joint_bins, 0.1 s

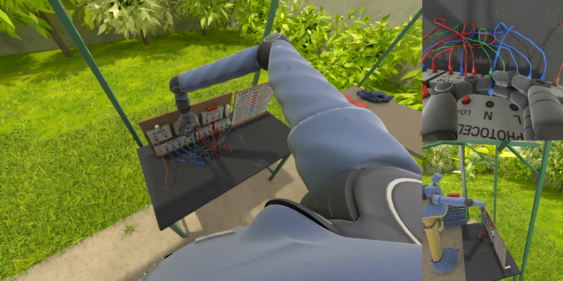R joints 95 29 -114 95 -71 -2 57, 803 -175 219, 4 -8 -100, -13 99 -8, 1, tips 0 -14 159, 15 9 161, -15 11 161. Torso joints 927. Base. Head -23 49. Camera 131 -37 919, 60 -26 -76, -40 -92 0

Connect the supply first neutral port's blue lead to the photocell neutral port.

128 127 128 126 128 129 127 0 128 128 128 128 128 128 128 128 128 128 128 128 128 128 128
